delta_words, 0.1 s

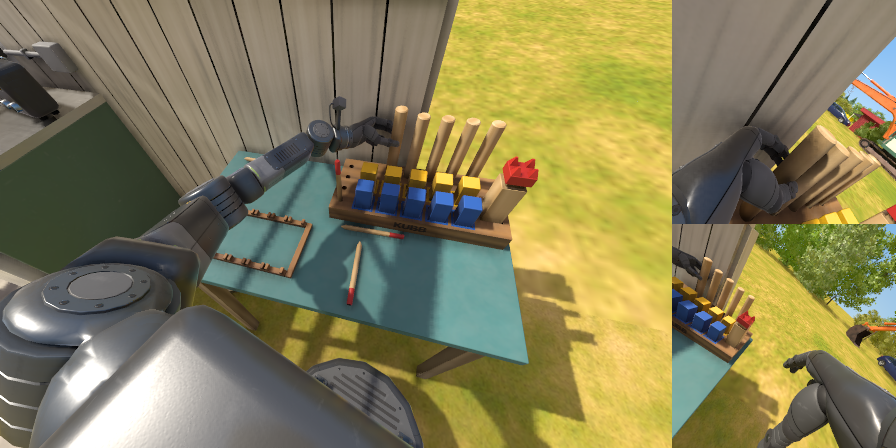R 486 270 95, 4 98 17, 27 -17 95, 96, tips 15 -12 123, 23 106 124, 6 106 125, -10 40 67, -21 39 60. L 151 428 608, 92 29 -25, -26 0 -97, 25, tips 15 -27 124, 24 -67 125, 7 -67 125, -10 -43 56, -22 -42 51. Base. Head 31 50. Camera 602, -3 80 59, 100 3 0

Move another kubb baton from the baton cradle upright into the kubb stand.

R right 0 tipaway 0t500500500i499500500m499500500r500500500l500500500 L down 11 tipaway 0 close 14t504466485i498516495m498519492r500500500l500500500 B500500500
